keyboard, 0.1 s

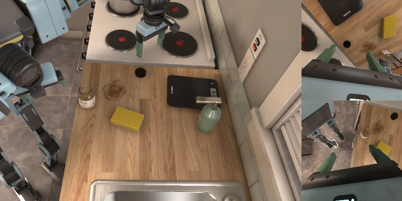R -246 626 499, -2 90 43, 92 -16 37, 102. L 65 669 756, 1 100 0, -73 0 -69, 94. Camera 865, 8 79 61, 99 -10 0

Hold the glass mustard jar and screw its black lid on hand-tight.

R> d3 f10 w2 i3 e2 j1 L> a2 f8 w5 x5
